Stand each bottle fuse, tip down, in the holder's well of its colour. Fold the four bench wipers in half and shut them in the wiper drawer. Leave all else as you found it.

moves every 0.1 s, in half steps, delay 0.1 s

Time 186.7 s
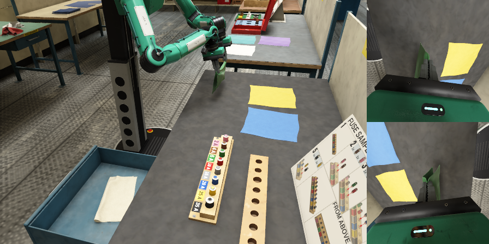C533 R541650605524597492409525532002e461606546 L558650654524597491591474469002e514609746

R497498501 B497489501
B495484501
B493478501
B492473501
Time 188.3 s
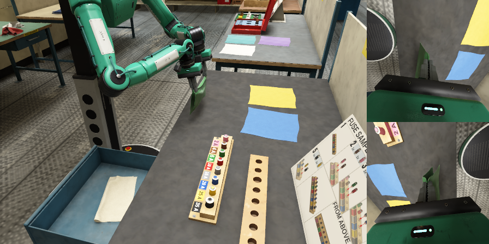C533 R505650544524597492408525530002e426606483 L520650593524597492592474471002e474609684

B479430503
B479429503
B478428503
B478428503
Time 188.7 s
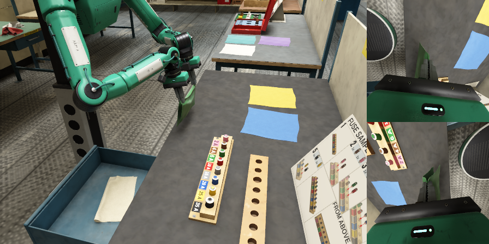C533 R490650517524597492408525529002e412606455 L505650566525597492592474471002e458609657

B478427503
B478428503
B479429503
B479430503
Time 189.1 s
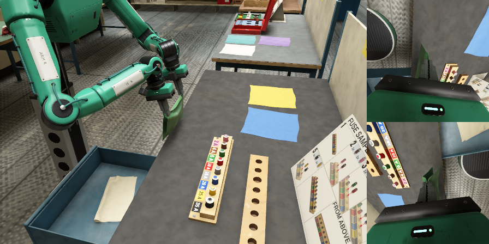C533 R474650490524597493407525528002e397606427 L489650539525597493593474472002e441609629

B479431503
B480433503
B481435503
B481437503
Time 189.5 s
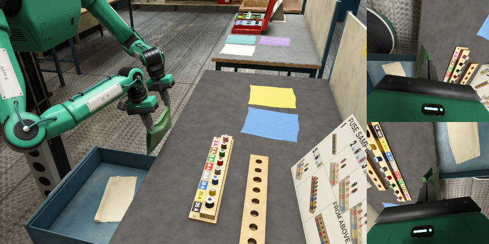C533 R461650464524597493407525527002e384606401 L474650514525597493593474473002e426609603

B482440503
B483444502
B484447502
B485451502
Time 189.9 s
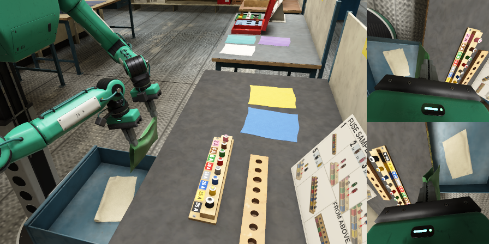C533 R449650442524597493407525527002e372606379 L462650492525597493593474474002e414609581

B486454502
B488459502
B489463502
B490468501
